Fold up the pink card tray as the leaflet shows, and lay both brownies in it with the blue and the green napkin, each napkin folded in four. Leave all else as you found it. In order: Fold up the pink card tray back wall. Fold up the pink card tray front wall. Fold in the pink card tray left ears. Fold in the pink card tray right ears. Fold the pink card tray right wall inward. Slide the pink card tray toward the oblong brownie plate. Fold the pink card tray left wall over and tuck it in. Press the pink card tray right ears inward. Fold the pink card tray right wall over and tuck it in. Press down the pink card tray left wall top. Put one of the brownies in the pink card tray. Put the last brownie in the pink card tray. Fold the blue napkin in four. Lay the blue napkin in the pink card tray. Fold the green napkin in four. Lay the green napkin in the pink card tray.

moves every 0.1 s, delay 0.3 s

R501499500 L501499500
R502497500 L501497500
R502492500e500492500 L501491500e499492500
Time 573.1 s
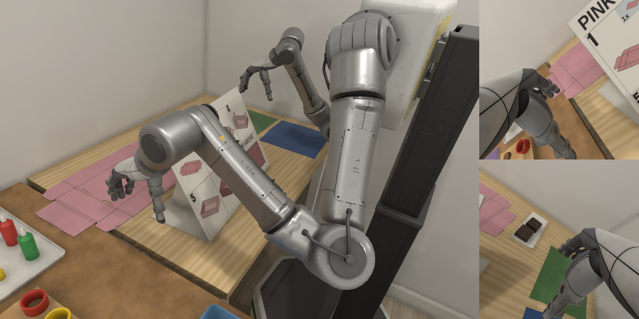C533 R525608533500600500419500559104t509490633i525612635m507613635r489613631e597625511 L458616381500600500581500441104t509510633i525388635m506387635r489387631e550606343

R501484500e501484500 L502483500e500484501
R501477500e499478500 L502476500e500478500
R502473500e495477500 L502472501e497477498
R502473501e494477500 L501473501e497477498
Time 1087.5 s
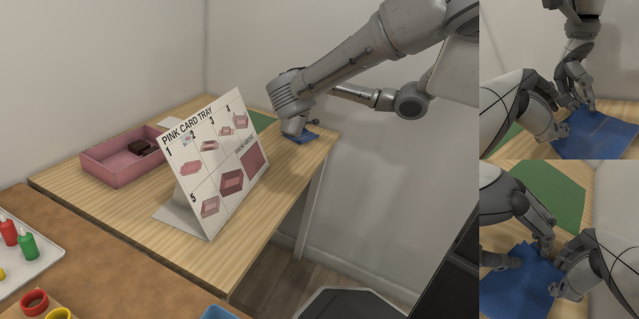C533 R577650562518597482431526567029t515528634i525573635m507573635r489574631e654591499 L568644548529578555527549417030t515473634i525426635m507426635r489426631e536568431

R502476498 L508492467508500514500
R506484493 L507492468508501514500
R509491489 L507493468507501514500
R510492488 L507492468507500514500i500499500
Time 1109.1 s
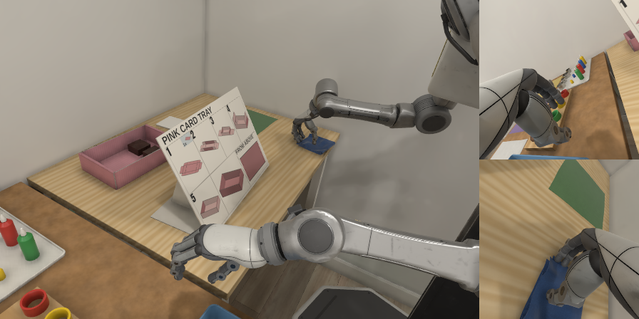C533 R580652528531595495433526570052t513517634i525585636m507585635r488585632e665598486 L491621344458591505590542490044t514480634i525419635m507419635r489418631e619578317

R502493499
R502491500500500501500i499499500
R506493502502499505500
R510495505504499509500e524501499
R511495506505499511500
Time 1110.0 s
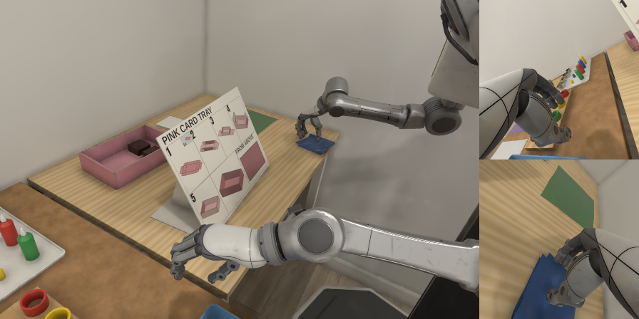C533 R583648529520598500430514570052t513517634i525584636m507585635r488585632e673598485 L491621344458591505590542490044t514480634i525419635m507419635r489418631e619578317

R512498505504499512500
R510503503504499511500
R508509502504499510500
R506512500504499510500
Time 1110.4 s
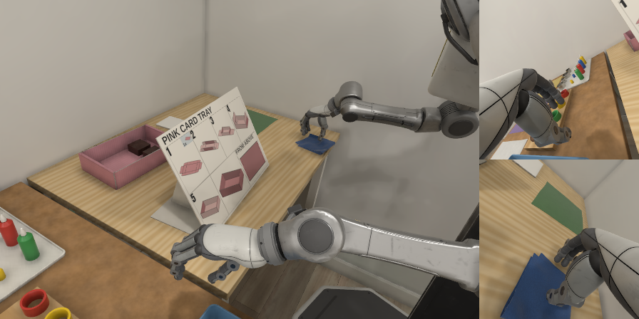C533 R586647532505600506427499569052t513517634i525584636m507585635r488585632e685598482 L491621344458591505590542490044t514480634i525419635m507419635r489418631e619578317

R506512500504498510500t500499500i500502500m500501500r500502500
R504510500t500498500m500502500
R503507499
R503503498
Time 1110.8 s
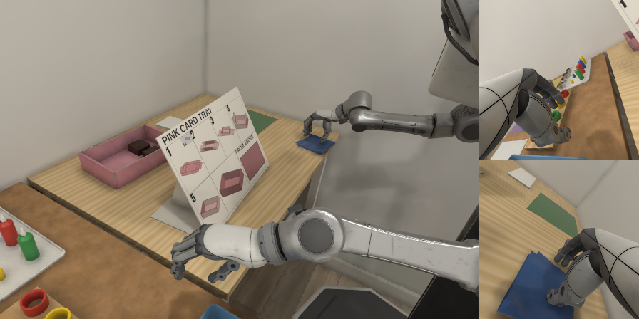C533 R589650533488598513428482567052t513517634i525584636m507585635r488585632e693598476 L491621344458591505590542490044t514480634i525419635m507419635r489418631e619578317

R506502496
R507502494
R508502494t499496501
R508502494
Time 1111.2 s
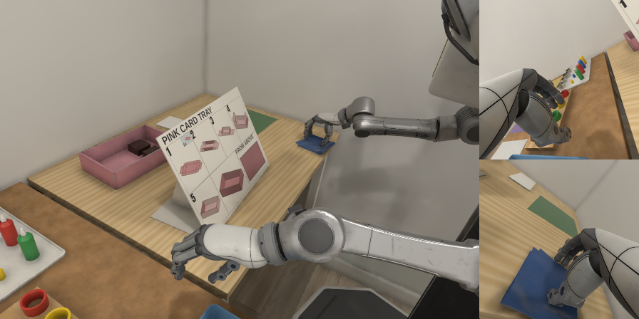C533 R590652533484598514427479565053t513518634i525586636m507587635r488587632e695598473 L491621344458591505590542490044t514480634i525419635m507419635r489418631e619578317

R507502495t499494501
R505502496t499493500
Rt499492500
R502502500t499492500
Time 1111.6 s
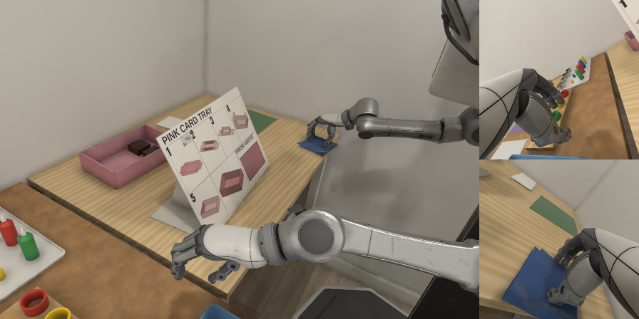C533 R593652530484598514427479566051t513519634i525586636m507587635r488587632e697598471 L491621344458591505590542490044t514480634i525419635m507419635r489418631e619578317

hold
Rt499493500e503499503
Re509495519
Re514489536
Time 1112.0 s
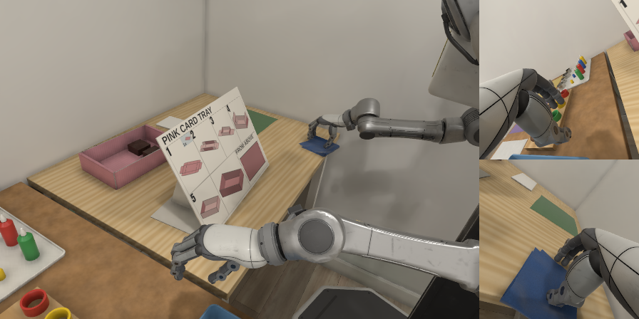C533 R593652530484598514427479566054t513516634i525586636m507587635r488587632e698598470 L491621344458591505590542490044t514480634i525419635m507419635r489418631e619578317

Rt499494500e515484546
Re511481549
R501502500e508479550
Rt499495500e503477549
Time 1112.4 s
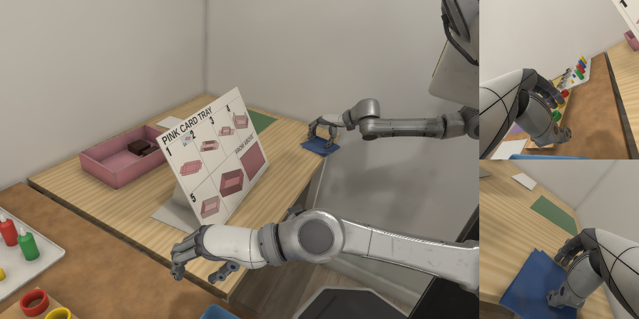C533 R593652530485598514427479566056t513514634i525586636m507587635r488587632e701596477 L491621343458591505590542490044t514480634i525419635m507419635r489418631e619578317

Re499475549
Re495474548
R499501500t500498500
R500501500t500499500
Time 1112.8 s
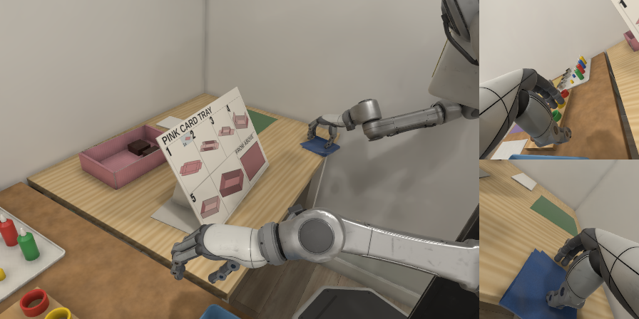C533 R593652528485598514427479566056t513514634i525586636m507587635r488587632e704587498 L491621344458591505590542490044t514480634i525419635m507419635r489418631e619578317

Rt500501500
hold
Rt500502500
Rt500503500e500504491
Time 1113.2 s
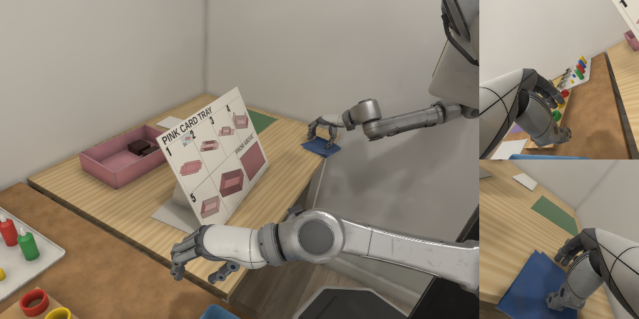C533 R593652529485598514427479566059t512511634i525586636m507587635r488587632e704587498 L491621343458591505590542490044t514480634i525419635m507419635r489418631e619578317

Re499512475
Rt500503501e497518461
Re494519456
Rt500503500e491517454
Re489515457
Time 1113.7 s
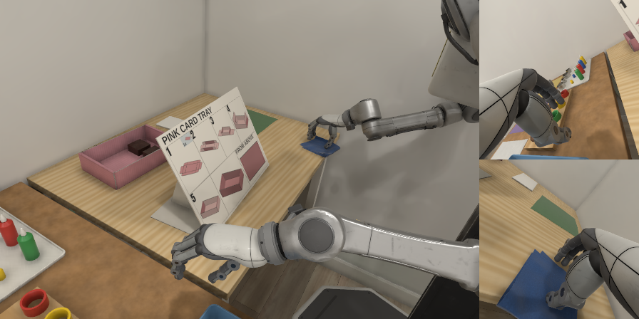C533 R593652529485598513427480566057t512513634i525586636m507587635r488587632e704589494 L491621344458591505590542490044t514480634i525419635m507419635r489418631e619578317

hold
hold
hold
hold
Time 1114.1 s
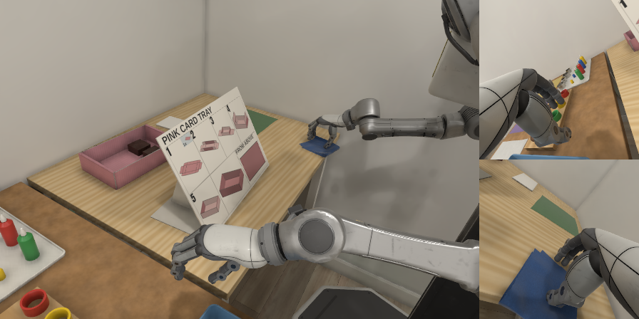C533 R593652529485598513427480566055t513516634i525586636m507587635r488587632e701596477 L491621344458591505590542490044t514480634i525419635m507419635r489418631e619578317

R501495500501498501500
R501490500501495502500
R501487500501493502500t500499500
R502487500502493503500
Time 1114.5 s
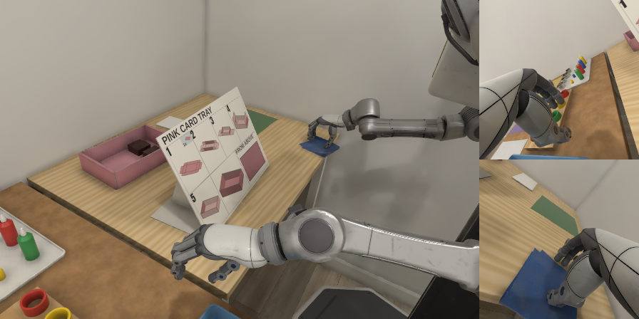C533 R593652529485598514427479565054t513516634i525586636m507587635r488587632e700596475 L491621344458591505590542490044t514480634i525419635m507419635r489418631e619579317

R507489497504494506500
R512492494506495510500
R514494492507495511500
R514495491506495511500
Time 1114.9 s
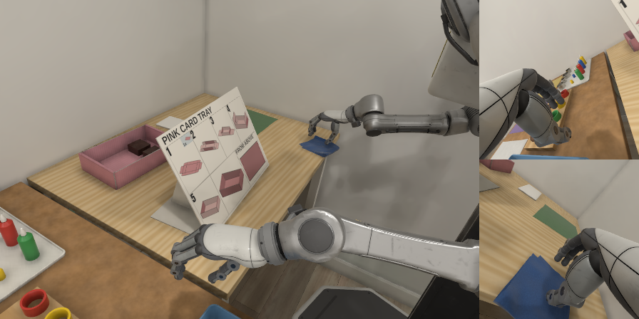C533 R593647529480597515422475558055t513515634i525586636m507587635r488587632e704594479 L491621344458591505590542490044t514480634i525419635m507419635r489418631e619579317

R510497494504497507500
hold
hold
R500501501
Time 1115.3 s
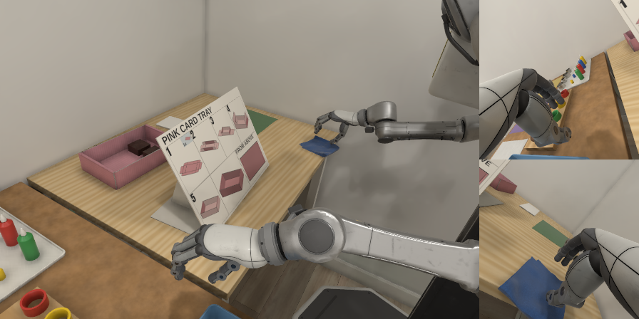C533 R598644526465591521423459549055t513515634i525586636m507587635r488587632e712593469 L491621344458591505590542490044t514480634i525419635m507419635r489418631e619579317

hold
hold
R506497497503498505500
R512495494506496509500
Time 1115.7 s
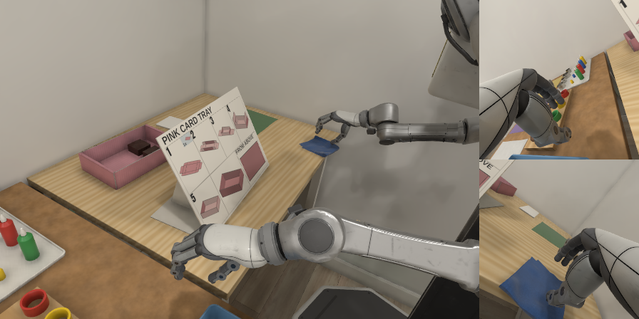C533 R598644526464591522424458549055t513515634i525586636m507587635r488587632e712593467 L491621344458591505590542490044t514480634i525419635m507419635r489418631e619578317

R515495492507496511500
R515496491507496512500
R515501491507498512500
R515506491508500513500
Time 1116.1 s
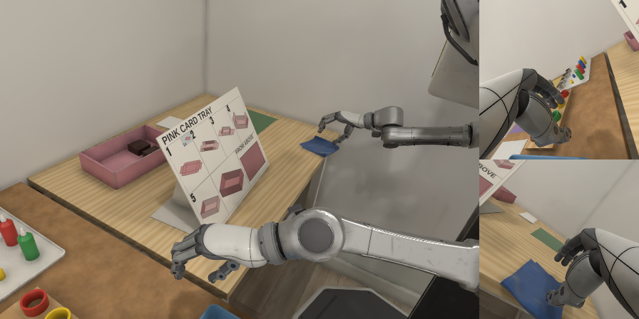C533 R601643525456586525426449544055t513515634i525586636m507587635r488587632e714593461 L491621344458591505590542490044t514480634i525419635m507419635r489418631e619579317

R515509490508501513500
R515509490507502512500
R510506494504502508500
hold
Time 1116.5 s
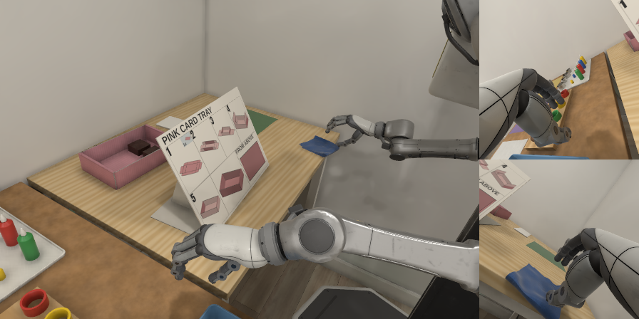C533 R606643521441574533436432535055t513515634i525586636m507587635r488587632e709594442 L491621344458591505590542490044t514480634i525419635m507419635r489418631e619579317

hold
hold
hold
hold
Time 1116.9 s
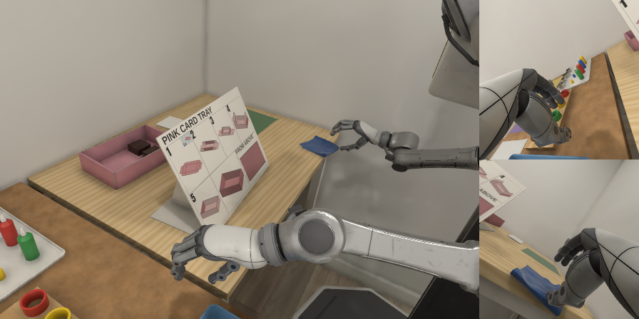C533 R609645519435566538443425533055t513515634i525586636m507587635r488587632e703594433 L491621343458591505590542490044t514480634i525419635m507419635r489418631e619579317

hold
R499500501
hold
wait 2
R507505497502498505500
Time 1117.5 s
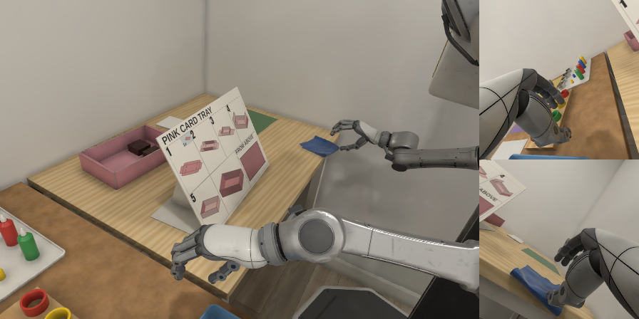C533 R609645519435566538443425533055t513515634i525586636m507587635r488587632e703594433 L491621344458591505590542490044t514480634i525419635m507419635r489418631e619579317

R513510494505497509500
R512516495505498508500
R505521498503500506500
R502524499502500505500
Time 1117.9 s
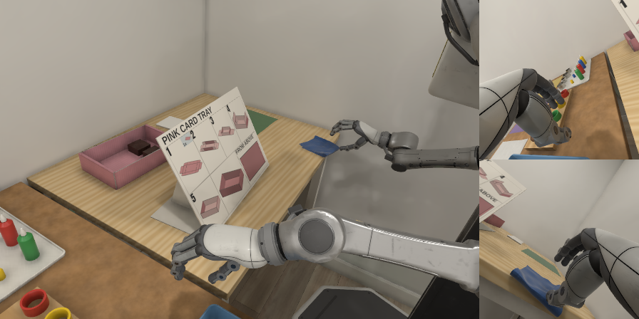C533 R610645518433564538444423531055t513515634i525586636m507587635r488587632e703594433 L491621344458591505590542490044t514480634i525419635m507419635r489418631e619579317

R500522501501500504500
R496513503
R490505506500500500500
R487501507
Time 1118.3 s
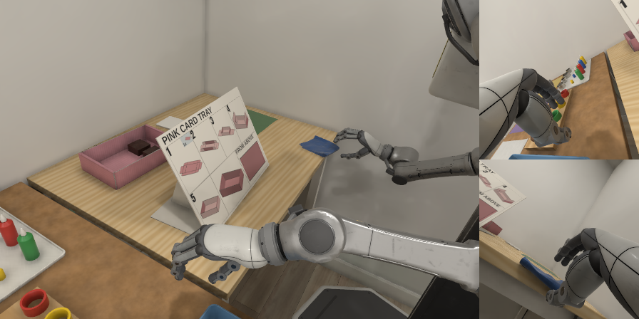C533 R613652517427555540452416526055t513515634i525586636m507587635r488587632e698597436 L491621343458591505590542490044t514480634i525419635m507419635r489418631e619578317

R487499507
R488499507
R489499507t500502500i500498500m500498500r500498500
R493497504t501505500i500495500m500495500r500495500
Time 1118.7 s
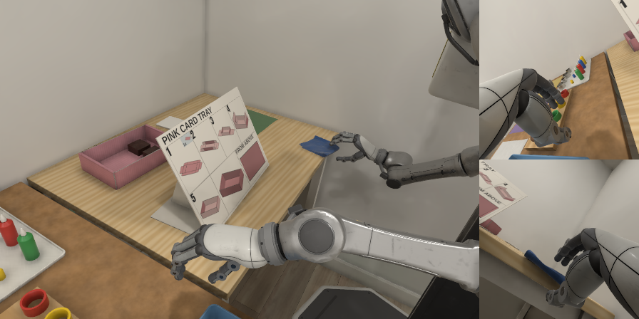C533 R609656519425552540454415525055t513515634i525586636m507587635r488587632e693598440 L491621344458591505590542490044t514480634i525419635m507419635r489418631e619578317

R498496502t500506500i499496500m500498500r500496500
R500496500t500501500i500498500m500499500r500499500
R501498500t500501500i500498500m500499500r500499500
Ri500500499m500498500
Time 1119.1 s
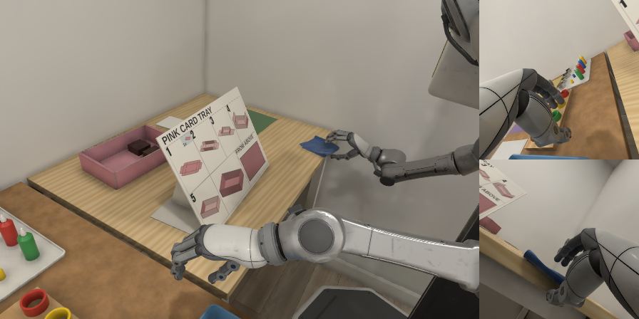C533 R605656521425553540454415525051t513517634i525584636m507585635r488585632e691599441 L491621344458591505590542490044t514480634i525419635m507419635r489418631e619579317

hold
hold
hold
Rt500503500i500497500m500497500r500496500
Rt501504500i500496500m500495500r500495500
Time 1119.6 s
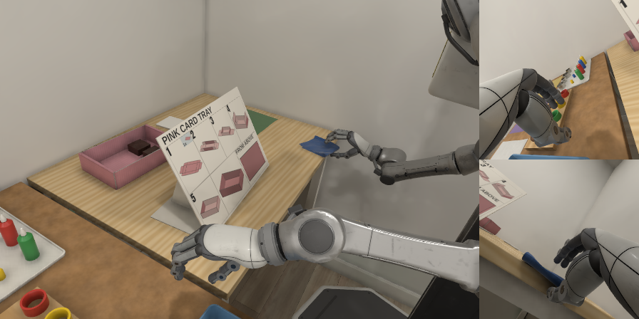C533 R605655521425553540454415525046t514520634i525582635m507582635r488582632e691599441 L491621344458591505590542490044t514480634i525419635m507419635r489418631e619579317

Rt501504500m500495500r500494500
Rt501504500i500496500m500495500r500494500
Rt501504500m500495500r500494500
Rt501504500i500496500m500495500r500494500
Rt501504500i500497500m500495500r500494500
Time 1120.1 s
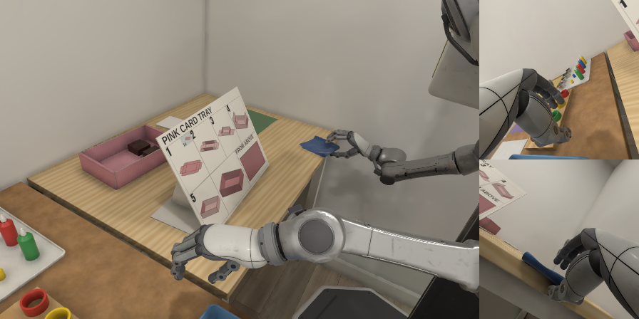C533 R605655521425553540454415525038t514524634i525578635m507577635r488577632e691599441 L491621344458591505590542490044t514480634i525419635m507419635r489418631e619579317

Rt501504500i500497500m500495500r500494500
Rt501504500i500497500m500495500r500494500
Rt501504500i500497500m500495500r500494500
Rt501504500i500497500m500495500r500494500
